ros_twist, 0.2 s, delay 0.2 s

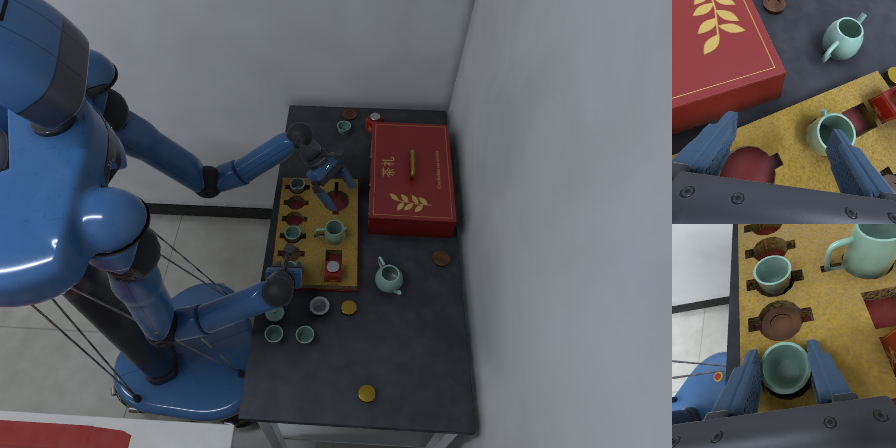R 403 -124 55, 28 65 -70, 92 -40 0, 48. L 621 7 132, 35 -54 -76, -84 -55 0, 94. Base. Camera 275 -839 1313, 20 53 -82, 93 -37 -1

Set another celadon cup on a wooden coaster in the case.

right_twist: {linear: {x: 0.001, y: 0.000, z: 0.004}, angular: {x: 0.00, y: 0.00, z: 0.00}}
right_gripper: {position: 0.063}
left_twist: {linear: {x: 0.000, y: 0.000, z: 0.000}, angular: {x: 0.00, y: 0.00, z: 0.00}}
left_gripper: {position: 0.094}
cmd_vel: {linear: {x: 0.000, y: 0.000}, angular: {z: 0.00}}
